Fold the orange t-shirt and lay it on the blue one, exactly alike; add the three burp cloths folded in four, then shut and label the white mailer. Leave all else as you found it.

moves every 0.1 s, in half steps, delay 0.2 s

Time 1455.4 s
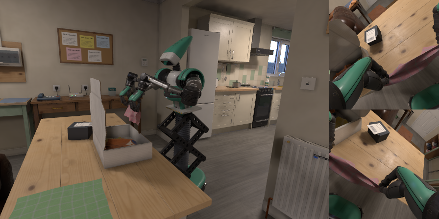C512 R428565591526597505416524452000t515541624i523552626m508550626r488547622l473549609e433555675 L452565546518597518587476542000t515463625i521450626m504450625r487453622l472451610e534533501

hold
hold
hold
hold
hold
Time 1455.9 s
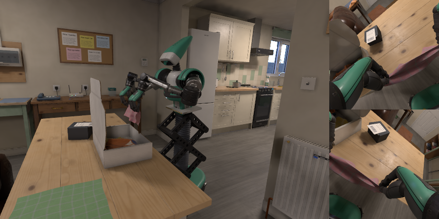C512 R428565591526597505416524452000t515541624i523552626m508550626r488547622l473549609e433555675 L452565546518597518587476542000t515463625i521450626m504450625r487453622l472451610e534533501

hold
hold
hold
R500500500 L503500499
R502508501e499498509 L504508500
R505516503e500496516 L505516503
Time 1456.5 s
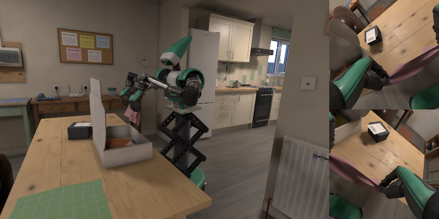C512 R428565591525597505416524452000t515541624i523552626m508550626r488547622l473549609e433555675 L452565546518597518587476542000t515463625i521450626m504450625r487453622l472451610e534533501

R505520503e500496519 L505520503
R505524503e500496519 L505522503
R505526503e502502515 L505524503
R503528502e506508513 L503528502
R502530501498502499500e507510511 L502530501
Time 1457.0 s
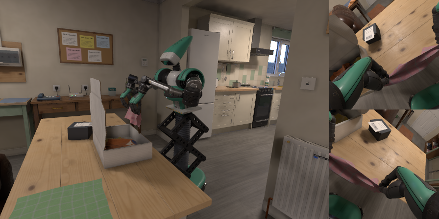C512 R429570592525597505416524452000t515541624i523552626m508550626r488547622l473549609e433554678 L453570547518597518587476542000t515463625i521450626m504450625r487453622l472451610e535534501

R502530501 L502530501
R500532500500500500500 L502532501
R498534499 L498534499
R498536499 L497536498
R494536499 L495534497
